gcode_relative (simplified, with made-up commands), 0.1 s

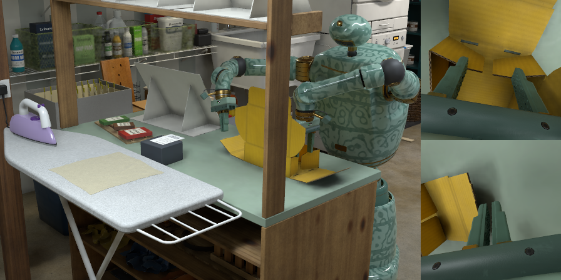R 564 -280 894, 22 32 -92, -4 -94 -33, 5. L 564 131 903, -1 -1 -100, 100 -3 -1, 61. Base. Camera 2170 1444 1614, -63 -71 -31, -75 66 0

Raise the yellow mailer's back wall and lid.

T1 G91 G1 X0.0 Y0.0 Z0.0 A0.0 B0.0 C0.0 S7.7
T2 G91 G1 X0.0 Y0.0 Z0.0 A0.0 B0.0 C0.0 S60.6
